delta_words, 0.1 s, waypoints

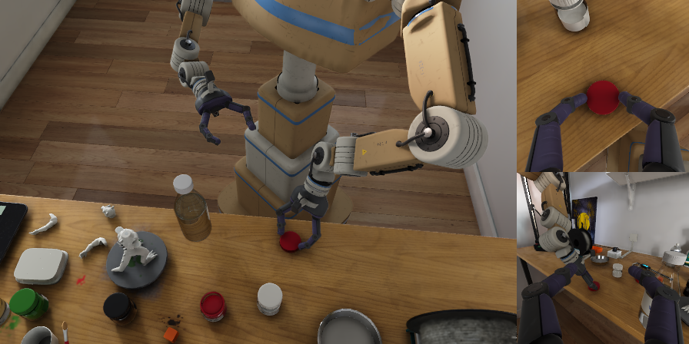R -60 663 578, 48 0 -88, -88 0 -48, 75, tips 0 -46 146, 0 46 146. L 82 855 399, -33 85 -42, -79 0 62, 46, tips 0 31 146, 0 -31 146. Camera 882, 0 82 57, 100 0 0

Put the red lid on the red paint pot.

R right 0 close 1t500499500i500500500 L near 1 tipaway 0 close 11t500494500i500506500
